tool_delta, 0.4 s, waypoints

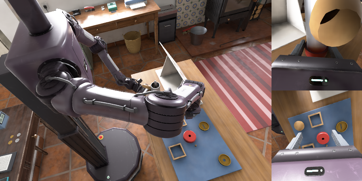R 164 773 434, -2 98 18, 100 0 6, 90. L 22 892 650, 81 24 -54, -56 0 -83, 70. Base. Camera 1703, -10 77 63, 99 13 0

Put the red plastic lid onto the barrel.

R424526561499480502500 L499500500500499500490 B500500500
